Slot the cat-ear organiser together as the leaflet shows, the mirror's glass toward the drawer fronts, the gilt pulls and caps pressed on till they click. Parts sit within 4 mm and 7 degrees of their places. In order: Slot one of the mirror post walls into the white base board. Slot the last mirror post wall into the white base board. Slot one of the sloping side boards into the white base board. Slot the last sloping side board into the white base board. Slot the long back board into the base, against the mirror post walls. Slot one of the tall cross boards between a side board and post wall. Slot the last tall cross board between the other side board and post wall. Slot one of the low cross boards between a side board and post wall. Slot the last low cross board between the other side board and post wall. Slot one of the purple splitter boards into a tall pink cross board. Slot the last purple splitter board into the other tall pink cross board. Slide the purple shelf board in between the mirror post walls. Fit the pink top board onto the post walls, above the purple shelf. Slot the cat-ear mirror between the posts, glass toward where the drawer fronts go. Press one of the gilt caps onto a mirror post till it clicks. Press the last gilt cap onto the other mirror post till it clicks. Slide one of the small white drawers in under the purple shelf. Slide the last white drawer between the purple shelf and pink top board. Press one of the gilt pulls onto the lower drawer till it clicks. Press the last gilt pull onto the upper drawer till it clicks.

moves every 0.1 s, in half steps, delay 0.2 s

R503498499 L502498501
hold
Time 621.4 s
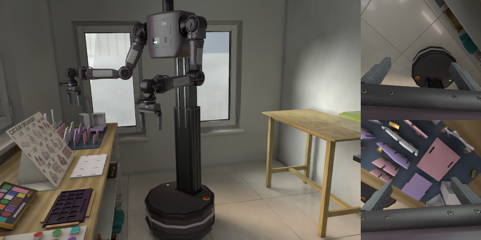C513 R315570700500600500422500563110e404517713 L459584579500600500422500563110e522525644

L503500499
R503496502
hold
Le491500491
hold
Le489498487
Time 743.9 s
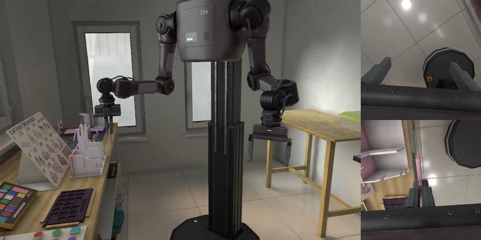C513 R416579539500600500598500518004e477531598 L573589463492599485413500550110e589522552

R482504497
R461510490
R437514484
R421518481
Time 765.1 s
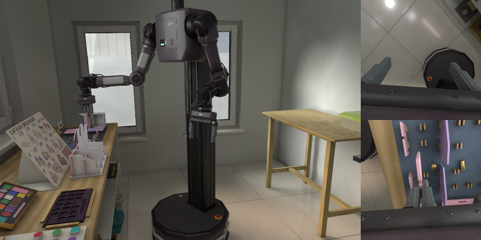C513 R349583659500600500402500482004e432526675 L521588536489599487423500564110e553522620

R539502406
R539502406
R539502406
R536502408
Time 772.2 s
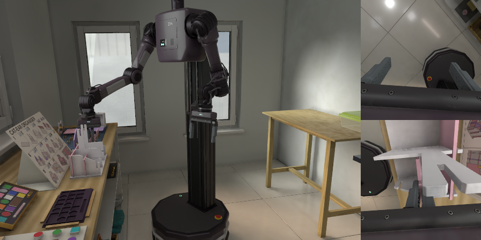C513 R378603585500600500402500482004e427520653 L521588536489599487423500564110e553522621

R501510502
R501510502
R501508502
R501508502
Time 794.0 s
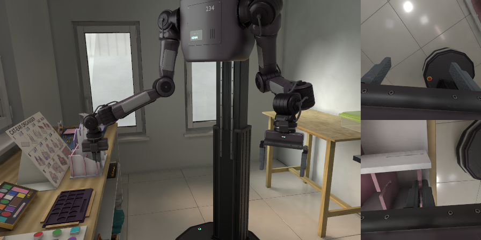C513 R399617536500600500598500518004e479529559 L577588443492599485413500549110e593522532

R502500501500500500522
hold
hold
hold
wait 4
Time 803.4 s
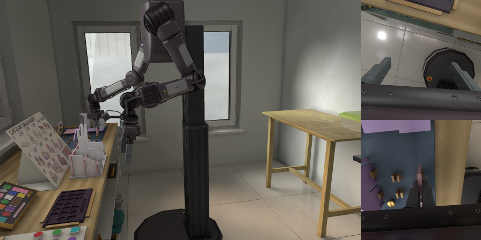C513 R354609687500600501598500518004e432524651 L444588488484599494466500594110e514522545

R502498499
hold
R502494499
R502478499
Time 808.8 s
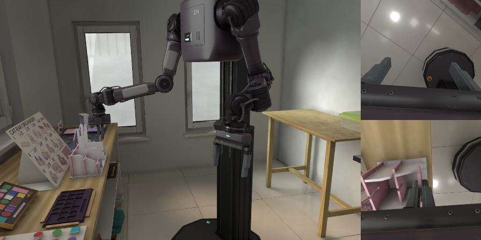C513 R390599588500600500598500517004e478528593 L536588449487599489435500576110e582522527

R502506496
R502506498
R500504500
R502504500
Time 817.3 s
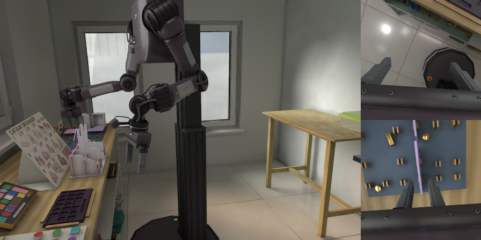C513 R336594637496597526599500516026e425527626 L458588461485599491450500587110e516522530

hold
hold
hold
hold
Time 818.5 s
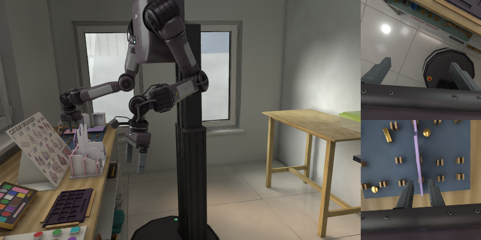C513 R335601636496597526599500516026e423527623 L457588461485599491450500587110e516522530

hold
hold
hold
R502512502500498500500
R500528502
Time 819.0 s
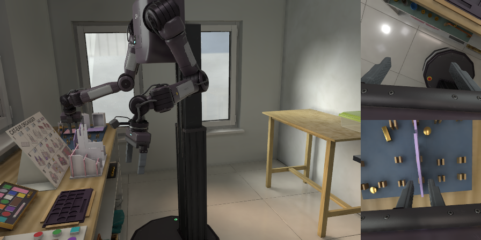C513 R335602636496597526599500516026e423527623 L457588461485599491450500587110e516522530

R500534500
R500530500
R502528500
R504526500
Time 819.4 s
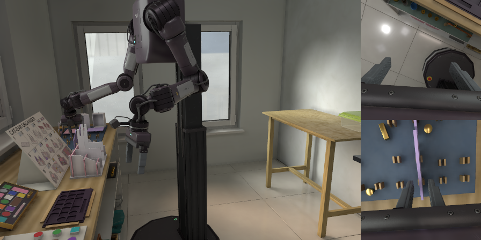C513 R334608636496597525599500517026e420526621 L457588461485599491450500587110e516522530

R502514500
R502504500
hold
R504498501500500500474
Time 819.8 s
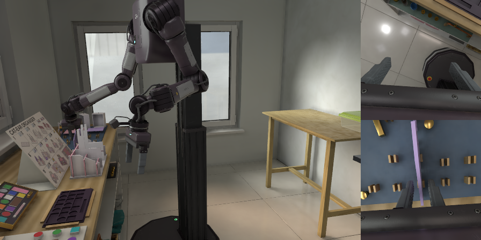C513 R334613636496597525599500517026e419525620 L457588461485599491450500587110e516522530

hold
R502498500
hold
hold
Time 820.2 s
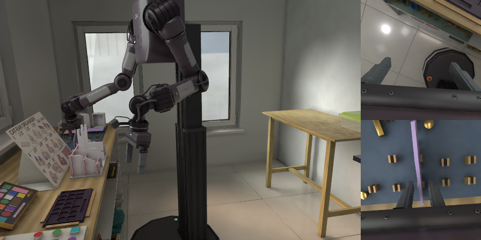C513 R335613636496597525599500517014e419526620 L457588461485599491450500587110e516522530

hold
R502496500
R502482500
R502464502
R502454502
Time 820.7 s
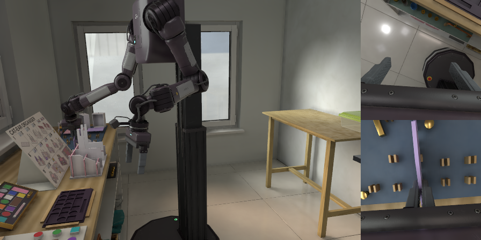C513 R335612636496597525599500517004e420526620 L457588461485599491450500587110e516522530

R502452500
R502470500
hold
hold
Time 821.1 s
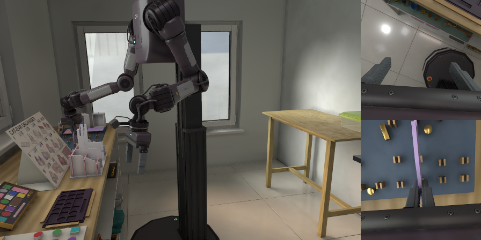C513 R335603636496597525599500517004e423527622 L457588461485599491450500587110e516522530

hold
R502498500
R507492493500496500500
R517480478500486500500
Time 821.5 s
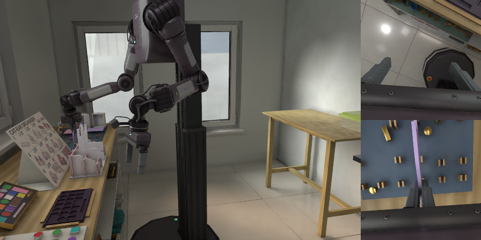C513 R335603636496597525599499517004e422527622 L457588461485599491450500587110e516522530

R530468462500474500500
R542456446500464500500
R548448436500458500500
R550446431500456500500
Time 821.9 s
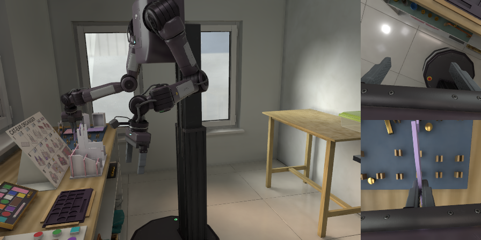C513 R339598630492597525595500531004e432529626 L457588461485599491450500587110e516522530

R550446429500454500500
R550446429500452500500
R552444429500452498500
R552444429500454498500
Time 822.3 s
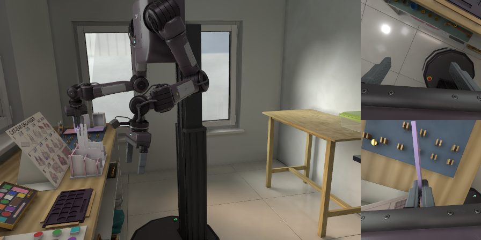C513 R350586615484596521579500562004e443529634 L457588461485599491450500587110e516522530

R551444427498454500500
R550444429498454500500
R550444429500454500500
R552446429500454500500
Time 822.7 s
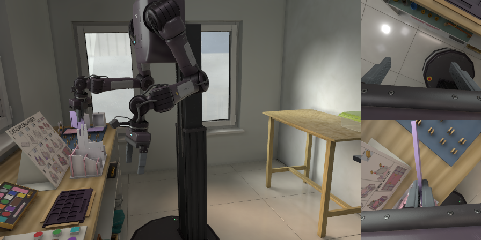C513 R361574599478597513552500585004e448527640 L457588461485599491450500587110e516522530

R552446429500454500500
R548446432500454498500e498500498
R541454442500462498500e499504490
R533466456500472500500e497504490
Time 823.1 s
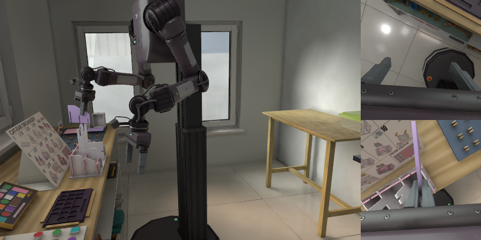C513 R372562583474597505519500598004e447526644 L457588461485599491450500587110e516522530

R521478473500482500500e497504494
R509490489
hold
hold
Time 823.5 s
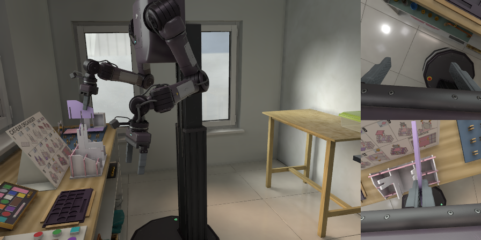C513 R378556575474597501501499600004e446526643 L457589461485599491450500587110e516522530

hold
hold
B500501501
B498509511
B495522527
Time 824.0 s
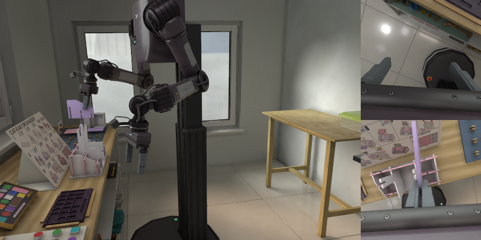C513 R378556575475597501501500600004e446527642 L457588461485599491450500587110e516522530

B492534542
B490540549
B490539547
B493530536
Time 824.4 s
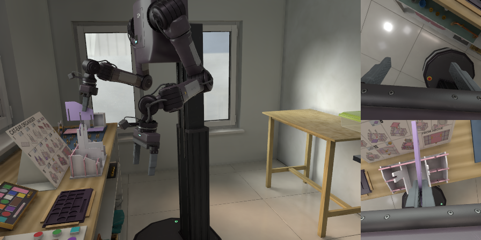C513 R383556557475597498492500600004e445527627 L473588451487599490442501582110e528522522

R498500512498500500500 B496514518
hold
R489504517
hold
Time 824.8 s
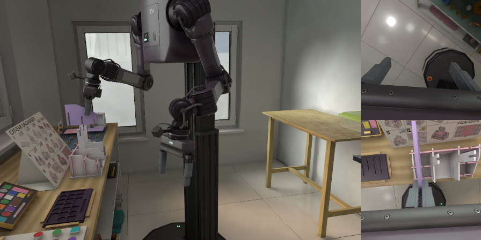C513 R393555537474596497483499598004e448527617 L491589439486599490435499576110e536522519

hold
hold
hold
hold
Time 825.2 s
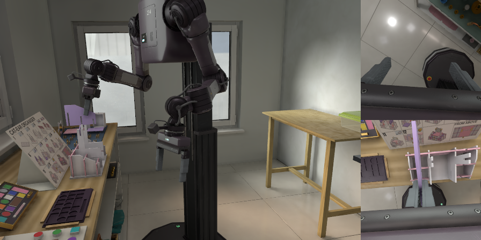C513 R391556540475597496483500599004e447527618 L489588442487599489436500576110e535522519

hold
hold
R500520502
R502542500
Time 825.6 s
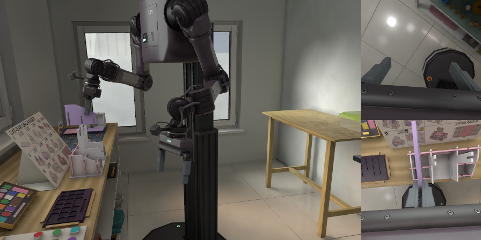C513 R392556539475597496483500599004e447527618 L490588441487599489436500576110e535522519

R502564500
R502582502
R500588502
R500582502
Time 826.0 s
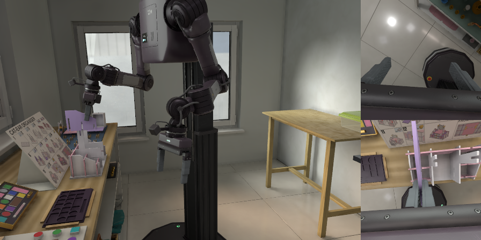C513 R391564539475597496483500599004e449526618 L489588441487599489436500576110e535522519

R502562502
R502540500
R502524502
R502514502
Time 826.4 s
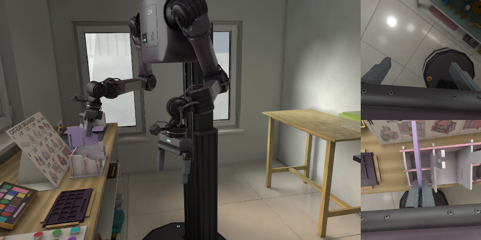C513 R391583539475597496483500599004e453527618 L489588441487599489436500576110e535522519

R500506502
hold
hold
hold
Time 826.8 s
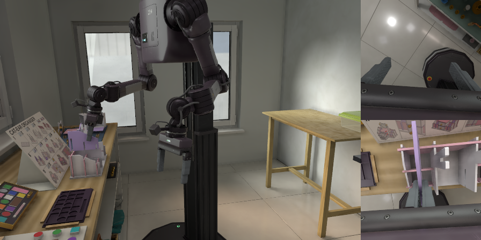C513 R391586539475597496483500599004e453527617 L489588441487599489436500576110e535522519

R502500500
R504504500
R504506500
R502506500
R500506500
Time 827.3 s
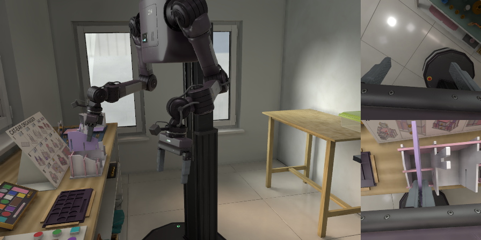C513 R391587539475597496483500599004e453527617 L489588441487599489436500576110e535522519

R502504502
R502504502
R502504502
R500506500
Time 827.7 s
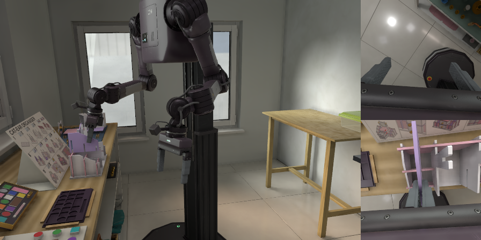C513 R391588539475597496483500599004e453527617 L489588441487599489436500576110e535522519

R500506500
R502508502
R502508502
R502508502
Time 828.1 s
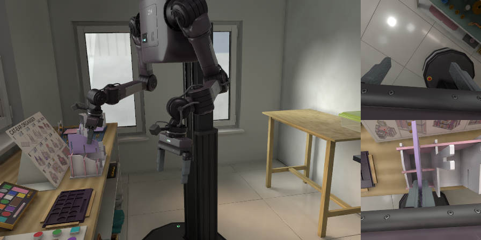C513 R391590539475597496483500599004e453527617 L489588441487599489436500576110e535522519

R502508500
R502510500
R500510502
R500508502
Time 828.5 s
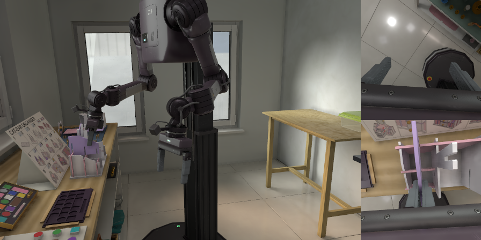C513 R391592538475597496483500599004e453527616 L489588441487599489436500576110e535522519

R502508502
R502508502
R502508502
R500508500
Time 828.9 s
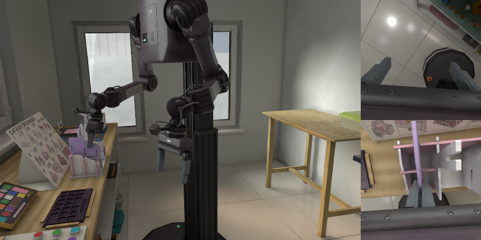C513 R391594539475597496483500599004e454527616 L489588441487599489436500576110e535522519

R500508500
R502508500
R502506502
hold
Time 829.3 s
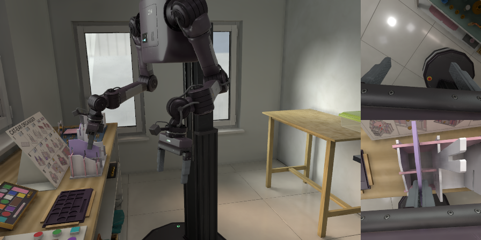C513 R391596538475597496483500599004e454528615 L489588441487599489436500576110e535522519

hold
hold
R502500500
R502502500
hold
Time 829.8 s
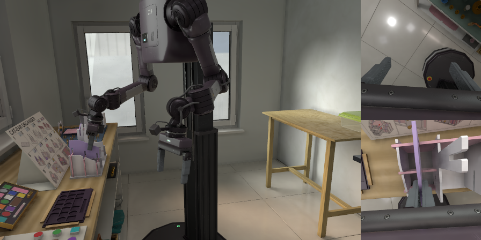C513 R391597539475597496483500599004e454528615 L489588441487599489436500576110e535522519

R500502502
R500504502
R502504502
R502502500
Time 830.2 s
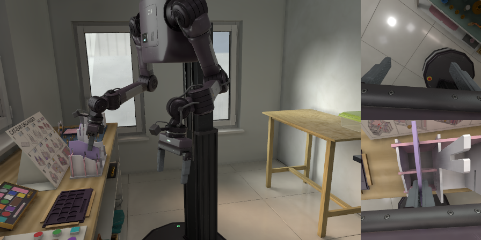C513 R391598539475597496483500599004e454528615 L489588441487599489436500576110e535522519

R502502500
R500504500
R502508502
R502510502
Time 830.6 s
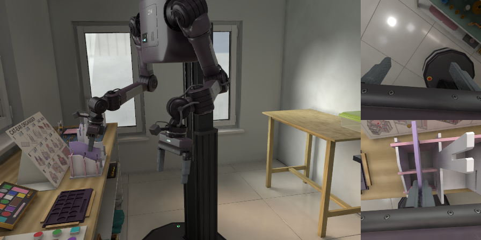C513 R391599538475597496483500599004e454528614 L489588441487599489436500576110e535522519

R502510502
R500510502
R500510502
R502510502
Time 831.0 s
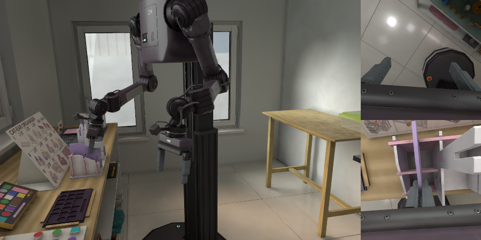C513 R391601539475597496483500599004e454528614 L489588441487599489436500576110e535522519

R502510502
R502510500
R502508500
R502508502
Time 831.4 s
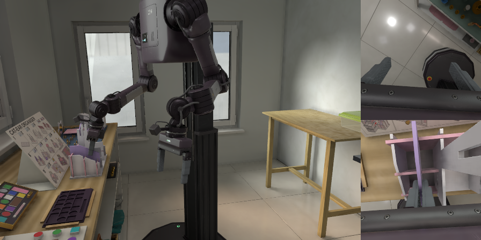C513 R391604538475597496483500599004e454528613 L489588441487599489436500576110e535522519

R502510502
R502510502
R500510500
R500510500
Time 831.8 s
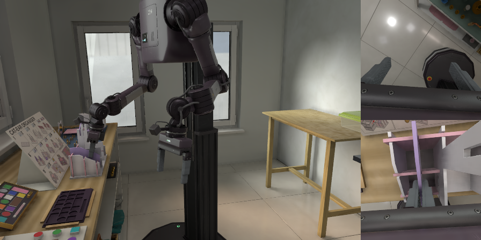C513 R391606539475597496483500599004e454528613 L489588441487599489436500576110e535522519

R502510502
R502510502
R502510502
R502510502
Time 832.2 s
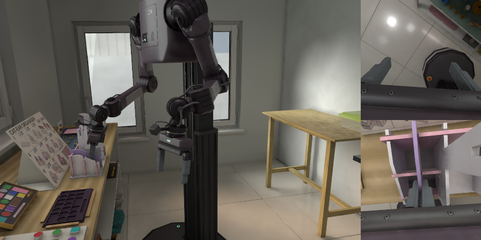C513 R391609539475597496483500599004e454529612 L489588441487599489436500576110e535522519

R502510500
R502510500
R502508502
R500508502
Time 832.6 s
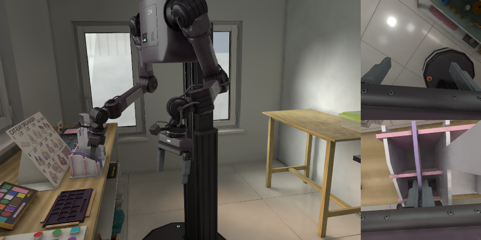C513 R392611538474597496483500599004e454529611 L489588441487599489436500576110e535522519

R500506502
R500504500
R502504500
hold
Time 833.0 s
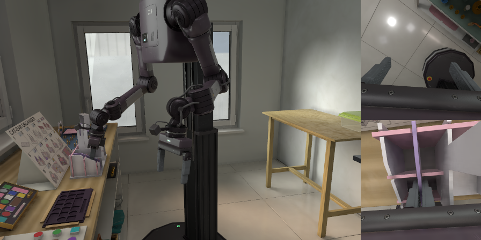C513 R391613539475597496483500599004e454529610 L489588441487599489436500576110e535522519

R502500502
hold
hold
R502500502500500500522
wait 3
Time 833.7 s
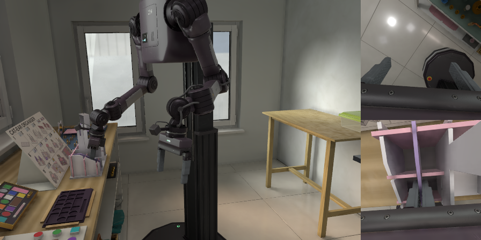C513 R391613538475597496483500599004e454529610 L489589441487599489436500576110e535522519

hold
hold
hold
hold
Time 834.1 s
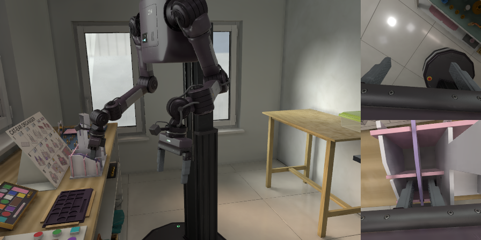C513 R392613539475597496483500599026e454529610 L489588441487599489436500576110e535522519

R500488500
R500466500
R502440502
R502416502
R502402502
